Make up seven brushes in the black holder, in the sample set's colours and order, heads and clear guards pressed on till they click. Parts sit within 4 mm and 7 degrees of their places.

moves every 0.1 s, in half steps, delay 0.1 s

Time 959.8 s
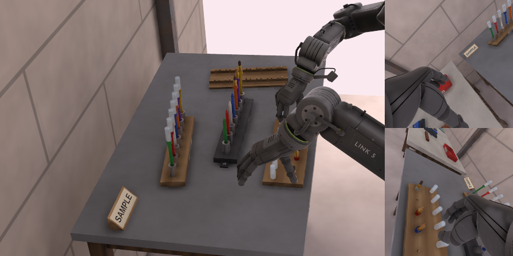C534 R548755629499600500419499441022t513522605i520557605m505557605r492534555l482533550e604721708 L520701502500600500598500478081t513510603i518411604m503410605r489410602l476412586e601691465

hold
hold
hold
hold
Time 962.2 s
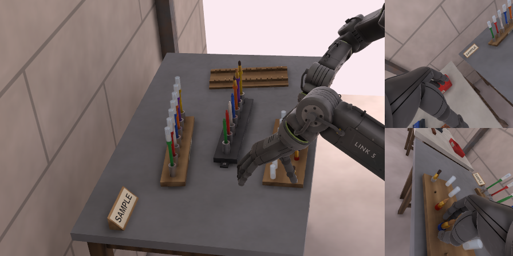C534 R551772626500600500419500441021t513522605i520556605m505556605r492534555l482533550e608728705 L520701502500600500598500478081t513510603i518411604m503410605r489410602l476412586e601691465

Rt500505500i500494500m500495500
Rt500505500i500494500m500495500
Rt500505500i500494500m500495500
Rt500505500i500494500m500495500
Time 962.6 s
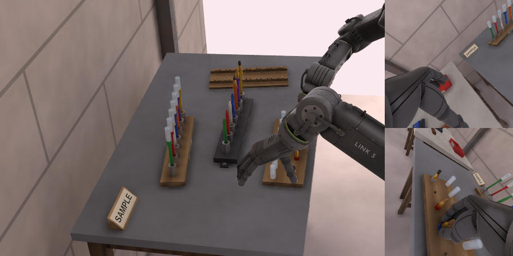C534 R551772626500600500419500441009t513528605i520549606m505550605r492534555l482533550e608728705 L520701502500600500598500478081t513510603i518411604m503410605r489410602l476412586e601691465

Rt500500499i499499500m500495500
Rt500504499i499497499m500499499
Rt501509497i499496498m500498498r500500499l500500499
R502498501t501511497i499495498m500498498r500500497l501500498
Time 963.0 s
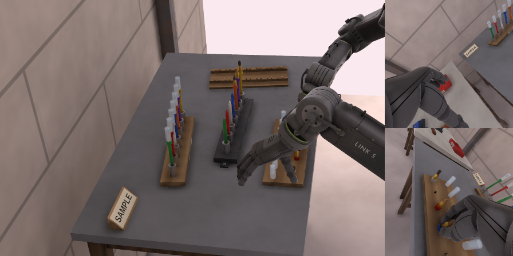C534 R551772626500600500419500441005t512528605i520547606m505547606r492534555l482533550e608728705 L520701502500600500598500478081t513510603i518411604m503410605r489410602l476412586e601691465

R502480501m499496498
R501458502l501500498
R492432508501500502500i499495498m499494497r500500498l501500498
R478416518501500504500r500500498e474456519
